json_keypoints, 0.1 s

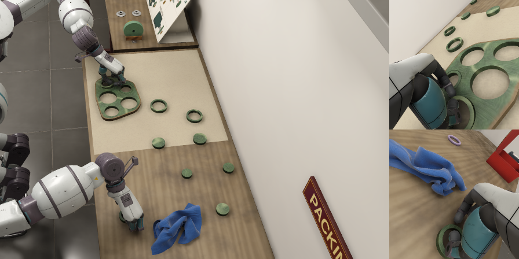R 607 -642 4, -2 5 -100, 35 -93 -6, 9, tips 24 37 133, 26 78 135, 8 54 93. L 635 63 16, 6 -3 -100, -90 43 -6, 0, tips 24 -42 133, 27 -68 136, 9 -56 78. Base. Camera 490 -1455 1456, 23 62 -75, 97 -24 10
{"right": {"points": [609.3, -648.3, 123.9, 602.1, -628.5, 4.9, 612.3, -655.3, 3.2], "thumb": [24.1, 37.0, 133.3], "index": [26.3, 78.0, 135.3], "middle": [8.4, 54.3, 92.9]}, "left": {"points": [628.5, 66.6, 136.0, 626.3, 67.8, 15.6, 644.4, 59.2, 16.9], "thumb": [24.1, -42.4, 133.5], "index": [27.4, -67.9, 136.1], "middle": [8.8, -55.6, 78.2]}, "base": [0.0, 0.0, 0.000]}

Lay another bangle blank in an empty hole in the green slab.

{"right": {"points": [609.6, -648.4, 122.8, 602.9, -630.1, 3.7, 612.0, -654.1, 2.3], "thumb": [24.1, 38.5, 133.3], "index": [26.8, 73.0, 135.3], "middle": [8.4, 54.3, 92.8]}, "left": {"points": [628.7, 66.4, 136.4, 626.0, 67.8, 16.0, 644.9, 58.8, 17.3], "thumb": [24.1, -39.4, 133.5], "index": [26.9, -70.8, 136.2], "middle": [8.8, -55.6, 78.1]}, "base": [0.1, 0.0, 0.000]}
